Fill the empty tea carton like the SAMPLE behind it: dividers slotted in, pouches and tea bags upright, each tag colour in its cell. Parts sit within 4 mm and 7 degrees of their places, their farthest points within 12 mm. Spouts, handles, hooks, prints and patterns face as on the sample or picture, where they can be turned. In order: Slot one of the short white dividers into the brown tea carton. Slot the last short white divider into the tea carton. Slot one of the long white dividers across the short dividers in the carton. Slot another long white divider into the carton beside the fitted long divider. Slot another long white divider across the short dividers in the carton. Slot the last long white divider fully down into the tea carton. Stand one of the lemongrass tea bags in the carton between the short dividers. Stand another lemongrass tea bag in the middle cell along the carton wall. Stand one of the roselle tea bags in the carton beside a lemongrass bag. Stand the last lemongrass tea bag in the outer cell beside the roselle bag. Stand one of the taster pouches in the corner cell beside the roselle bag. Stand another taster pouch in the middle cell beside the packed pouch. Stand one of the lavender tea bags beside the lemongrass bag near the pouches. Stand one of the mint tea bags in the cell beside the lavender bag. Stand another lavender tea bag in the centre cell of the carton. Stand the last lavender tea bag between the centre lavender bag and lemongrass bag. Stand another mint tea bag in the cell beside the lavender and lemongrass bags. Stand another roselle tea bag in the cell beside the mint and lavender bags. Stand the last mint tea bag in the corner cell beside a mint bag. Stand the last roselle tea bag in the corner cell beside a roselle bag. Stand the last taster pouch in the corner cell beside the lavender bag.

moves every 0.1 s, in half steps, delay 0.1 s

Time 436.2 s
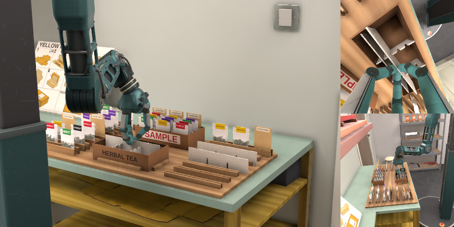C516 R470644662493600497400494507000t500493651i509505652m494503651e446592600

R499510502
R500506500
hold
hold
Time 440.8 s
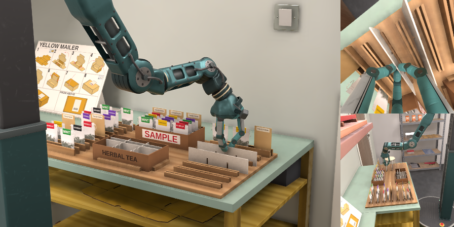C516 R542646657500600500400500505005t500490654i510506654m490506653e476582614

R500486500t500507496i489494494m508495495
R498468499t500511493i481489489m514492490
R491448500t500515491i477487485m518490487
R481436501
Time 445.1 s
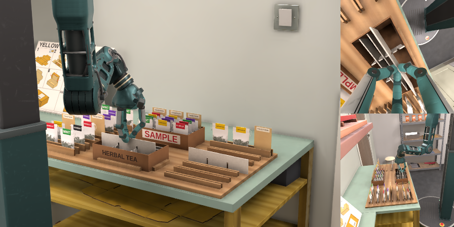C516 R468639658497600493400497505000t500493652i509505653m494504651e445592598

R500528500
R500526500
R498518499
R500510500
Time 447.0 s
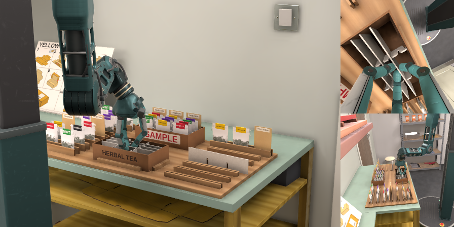C516 R468645657497600493400497505009t500485652i512507652m491505651e445593597

R497492501
R500478500t500501500m493504503
R510470499t500497499i503502500m492505501
R533474493m498501499
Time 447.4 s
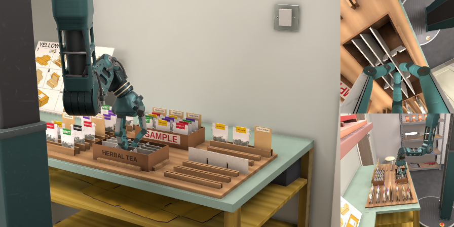C516 R468642657497600493400497505016t500485653i513507652m484510654e445592597

R560480487501502498500m501499499
R581486481503502499500
R595492477503502499500
R600494476
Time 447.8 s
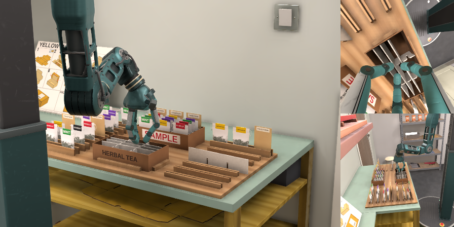C516 R482638654497600495400497506020t500482652i516509652m483510653e447592596

R599494477502502496500
R599494477503502495500
R599492477504502497500
R599492477504502497500
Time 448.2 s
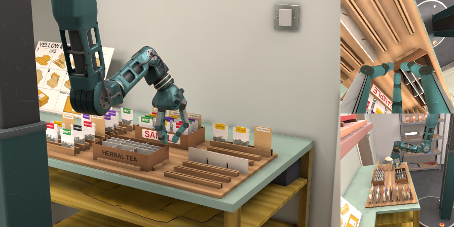C516 R504637649498600497400498507020t500482652i516509652m484509653e453592599

R601492478
R599494477502502496500
R590494479502502496500
R571494482
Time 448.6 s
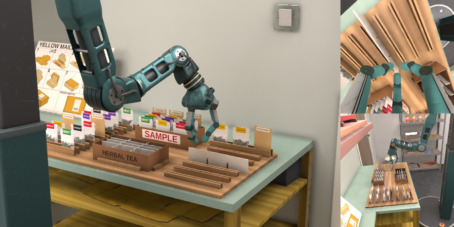C516 R525635644499600499400499509020t500482652i516509652m484509653e462589602

R550496489502500496500
R526498494
R510498499
hold
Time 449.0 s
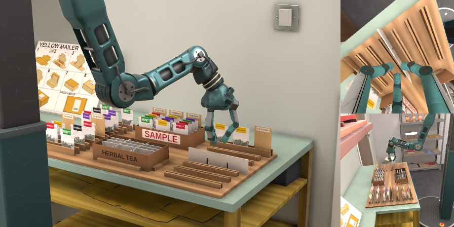C516 R535635642500600500400500509020t500482652i516509652m484509653e466588603

hold
hold
R498514499
R498528499
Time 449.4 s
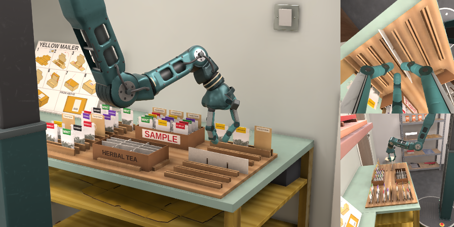C516 R535636642500600500400500509020t500482652i516509652m484509653e466588603

R497540501502502501500
R497544501t500502500i498499500m503498499
R498538499t500504500i496498500m505497499
R500526500t500504500m505497500
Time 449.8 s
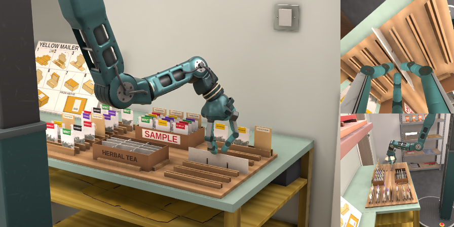C516 R534644642500600500400500510016t500484652i514508652m486508652e465589603

R500512500t500504500i496498500m504498500
Rt500504500i496498500m504498500
Rt500504500i496498500m504497500
Rt500504500i496497500m504498500
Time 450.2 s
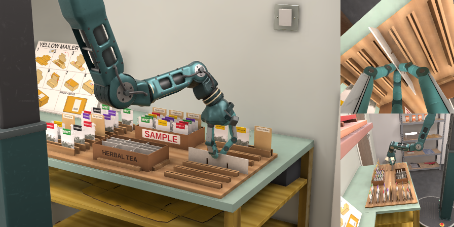C516 R534646642500600501400500510007t500488652i511506653m490506653e465589603

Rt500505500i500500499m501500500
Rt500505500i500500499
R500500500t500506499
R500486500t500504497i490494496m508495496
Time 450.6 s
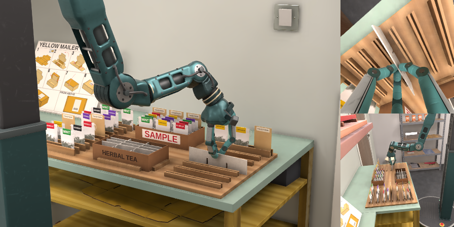C516 R534646642500600501400500510004t500493653i512507653m491505653e465589603

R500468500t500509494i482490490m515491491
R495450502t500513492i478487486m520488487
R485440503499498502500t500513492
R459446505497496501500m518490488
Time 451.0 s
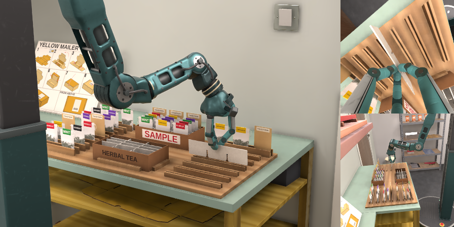C516 R533636643500600500400500509000t500494652i509505653m494503652e465589603

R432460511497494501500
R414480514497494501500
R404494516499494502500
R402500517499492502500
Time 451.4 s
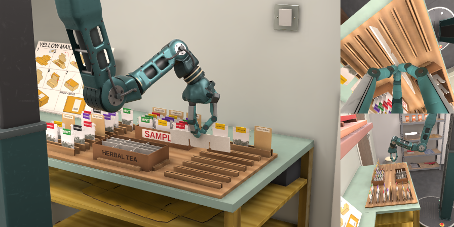C516 R516631645500600499400500505000t500494651i509505653m494503652e456591599

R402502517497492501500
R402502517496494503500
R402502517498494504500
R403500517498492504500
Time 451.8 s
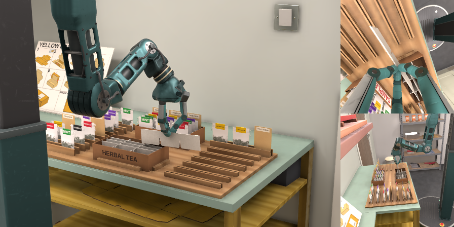C516 R494631649500600497400500499000t500494651i509505653m494503652e448593594

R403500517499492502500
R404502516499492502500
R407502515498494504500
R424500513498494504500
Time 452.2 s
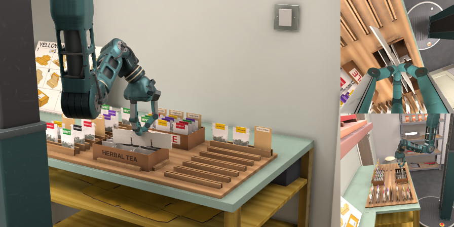C516 R473631652500600496400499494000t500494651i509505653m494503652e445593591

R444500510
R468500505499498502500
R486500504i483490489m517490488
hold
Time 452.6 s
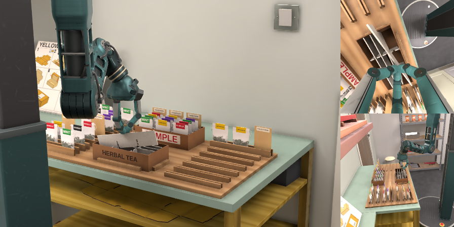C516 R465631653499600495400499492000t500494651i506504651m494503651e444593592

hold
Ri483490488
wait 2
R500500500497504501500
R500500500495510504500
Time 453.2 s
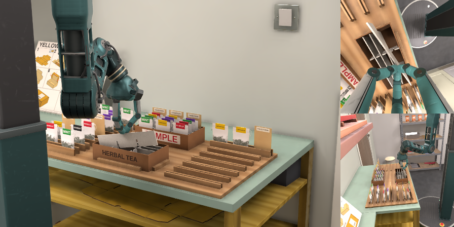C516 R465631653498600495400498492000t500494651i506504651m494503651e444593593

R501502503494514503500t500510494i486492490m514492490
R503502504494514503500t500503498i495497497m506497497
R502502501495510502500t500500499i498499499m502499499
R502502501496506503500i498499499
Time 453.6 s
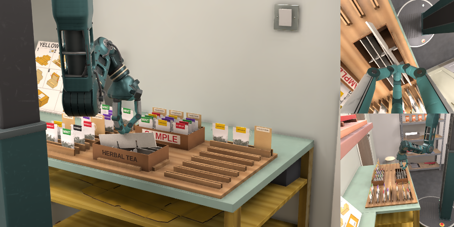C516 R465631654495599491400495502000t500493652i507504652m494504652e445593597

R500506500499504502500t500501499
R500510500
R500512500t500499501i500500501m500500501
R500512500t500502501i501501501m502499501
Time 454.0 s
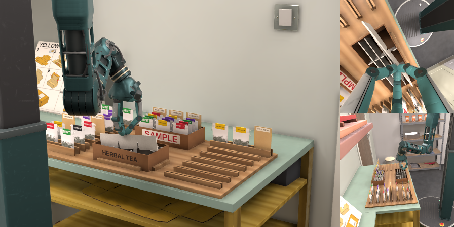C516 R465632654494599490400495504000t500492651i507504652m493504652e445592597

R499516497m499501501
R499518497t500504500
R501516498t500504497i492496496m508495495
R502510501t500505496i489494494m510494494
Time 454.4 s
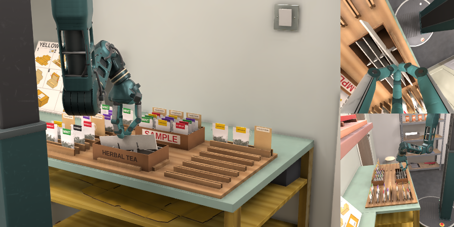C516 R465635654494599490400495504003t500492653i511506654m492505653e445593596

Rt500507496i487493493m512493493
Ri487492493
Rt500508496i486492492m513493493
R501502498t500509495i485491491m514492492
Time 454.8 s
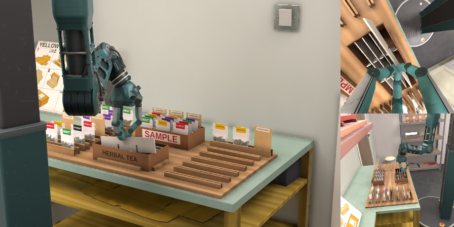C516 R465635654494599490400495504001t500493652i510506653m493504653e445593596

Rt500507497i488493494m511494494
Rt500502499i496498498m503498498
Rt500499500i501500500m499500500
Rt500498500i501501500m499501500
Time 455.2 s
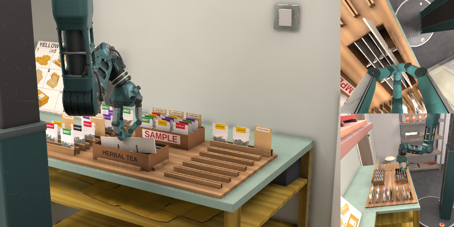C516 R465635654494599490400495504002t500492652i510506653m493504653e445593596

Rt500498500i501501500m498501500
Rt500497500i501501500m498501500
Rt500494500i504502499m494504499
hold
